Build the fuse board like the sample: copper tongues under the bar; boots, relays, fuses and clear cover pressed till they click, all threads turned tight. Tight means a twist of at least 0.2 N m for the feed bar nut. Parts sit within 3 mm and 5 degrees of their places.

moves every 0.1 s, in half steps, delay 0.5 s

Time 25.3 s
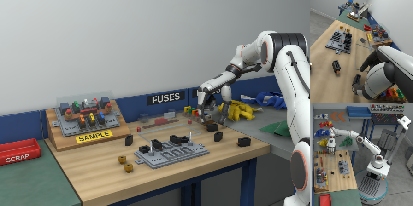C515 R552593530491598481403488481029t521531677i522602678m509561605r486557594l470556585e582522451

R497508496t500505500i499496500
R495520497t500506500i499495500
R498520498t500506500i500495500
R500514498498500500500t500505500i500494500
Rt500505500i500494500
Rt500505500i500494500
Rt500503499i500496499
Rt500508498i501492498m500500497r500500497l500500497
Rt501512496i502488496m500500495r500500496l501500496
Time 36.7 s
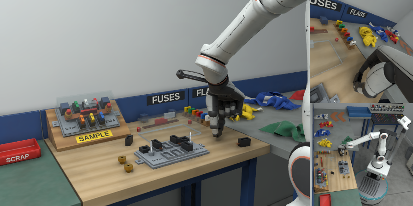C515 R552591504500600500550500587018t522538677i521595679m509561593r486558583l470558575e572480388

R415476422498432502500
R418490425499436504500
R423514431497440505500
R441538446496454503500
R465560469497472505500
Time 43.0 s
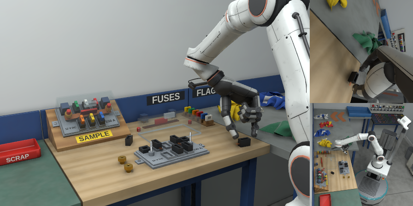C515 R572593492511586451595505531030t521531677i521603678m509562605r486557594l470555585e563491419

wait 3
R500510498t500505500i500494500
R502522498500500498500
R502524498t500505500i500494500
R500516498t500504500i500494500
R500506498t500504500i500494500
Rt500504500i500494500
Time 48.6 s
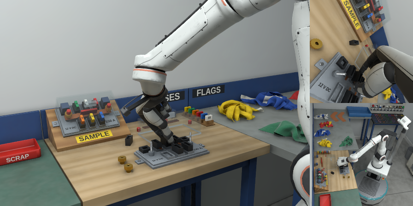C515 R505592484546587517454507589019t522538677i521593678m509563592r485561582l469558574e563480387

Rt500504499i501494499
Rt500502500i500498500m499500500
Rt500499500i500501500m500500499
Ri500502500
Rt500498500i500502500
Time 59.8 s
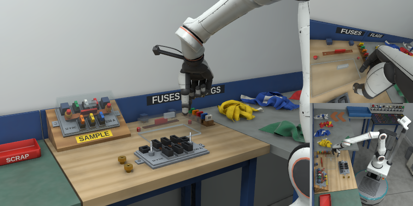C515 R527576515493600498532504595024t521535677i522599678m509562605r486558594l470555584e569480391

R531514582499540496500
R527522573499534496500
R525536561500530498500
R516554542500520500500
R510552525500512500500
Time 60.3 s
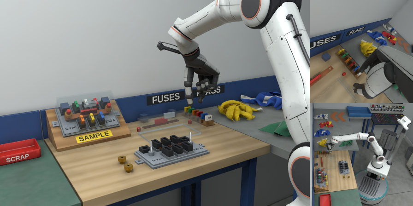C515 R539577546494600497574506567024t521535677i522599678m509562605r486558594l470555584e558497425

R505538509
R502518500
R500506498
hold
hold
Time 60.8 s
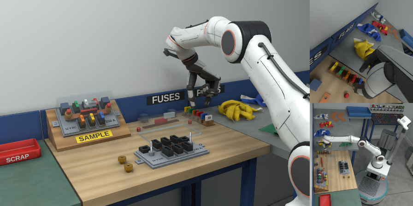C515 R545586560495600496587506548024t521535677i522599678m509562605r486558594l470555584e555514442

R502500498t500501500
R499508496t500505500i500495500
R499514496502500498500
R499516496t500505500i500495500
R500510498t500504500i500495500
Rt500504500i500495500
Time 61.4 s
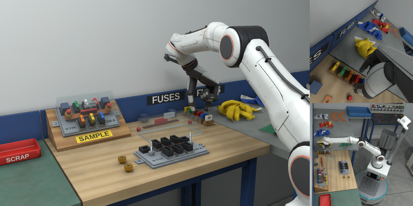C515 R545590560495600497588506547024t521535677i522599678m509562605r486558594l470555584e554517444

R502500498t500504500i500495500
Rt500501500i500495500
Rt500504499i500495499m500500499r500500499
Rt501510497i501490497m500500495r500500496l501501497
Rt501516495i502486495l501501496
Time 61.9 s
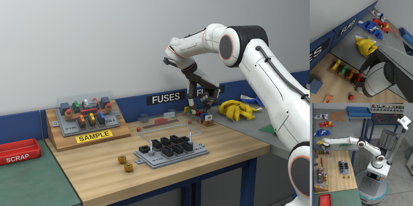C515 R545594560496600497588505547015t521541677i522593678m509562605r486558594l470555584e554517444

Rm500500495r500500496
Rt501516496i502486496m500500495r500500496l501501496
Rr500500496
R500496498m500500496r500501496l501501497
R500486498i502485496m500500496r499501496l500501497
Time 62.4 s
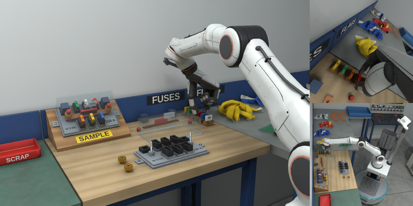C515 R545594560496600498588505547011t522542677i522588678m509562604r486558592l470556584e554517444

R500474498
R499450494500498500500m500500496r499501496l500501497
R496432486500492500500m500500496l500501497
R487430466500478500500
R477440445500466500500m499501497r500502498l500501498
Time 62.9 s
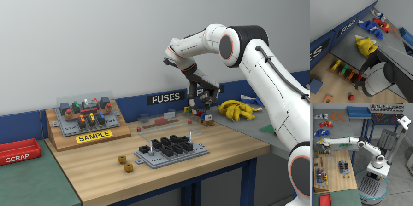C515 R545594560496600497588505547010t522544676i522589678m510562597r486558586l470557578e554517444

R471456432502458500500
R468474422502452500500
R467490418500450500500
R462494409500444500500
R456496397500436500500
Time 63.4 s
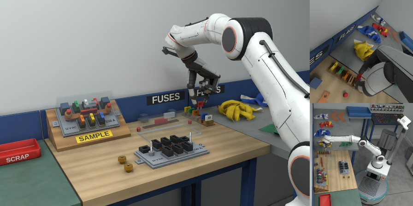C515 R543581557496600497584505554010t522544676i522589678m510563591r486559581l469559573e555509438

R456496393498434500500
R456498393498434500500
R456498395496434503500
R458498393496432503500
R458504397496434503500
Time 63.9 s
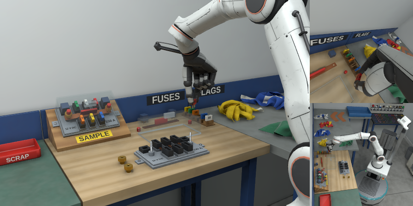C515 R534574536498600497550503586011t522544676i522589678m509564589r486561580l469560572e562488413

R459512403496438503500
R469526428494452503500
R478538451494468503500
R488540475494484503500
R495530491
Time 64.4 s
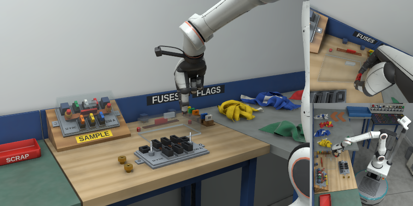C515 R521574507502600497488503599011t522544676i522589678m509564589r486561580l469560572e571479387

R500516500
hold
R500500500500500500500
hold
hold
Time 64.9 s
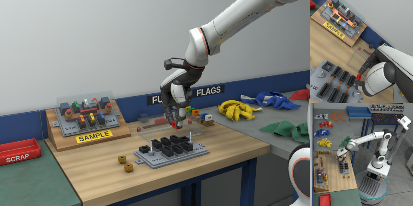C515 R514582489503600496451505587011t522544676i522589678m509564589r486561580l469560572e575479380

R502500498
R501504496502502502500
R499510496
R500518498500500500500
R500520500
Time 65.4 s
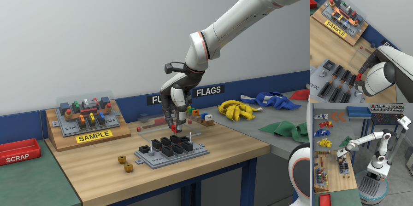C515 R513584489502600495451505587011t522544676i522589678m509564589r486561580l469560572e574479380

R500518498
R500510498
hold
hold
hold
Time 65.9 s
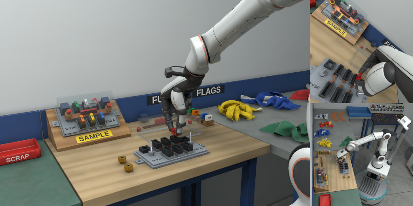C515 R514587489502600496451505587011t522544676i522589678m509564589r486561580l469560572e574479380

R502502498t500511497i502488496
R502500498t500504499i501496499
R500498498t500499500i500501500
R500496500t500499500
R500488500t500498500i499501500
R502476500t500498500i499502500
